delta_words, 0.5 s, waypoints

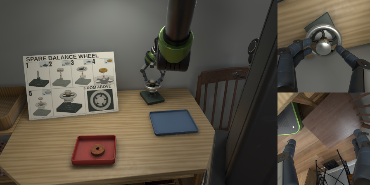R 493 520 770, 0 100 0, 37 0 93, 126, tips 0 -75 146, 12 74 147, -12 74 147. L 83 518 963, 1 100 0, -97 1 25, 54, tips 0 37 145, 12 -35 147, -12 -34 146. Base. Camera 640, 1 53 85, 100 -2 0

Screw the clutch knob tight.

R right 0 L left 1 up 1 ccw 19 tipleft 1 close 40t500483500i500516500m500515500 B500500500
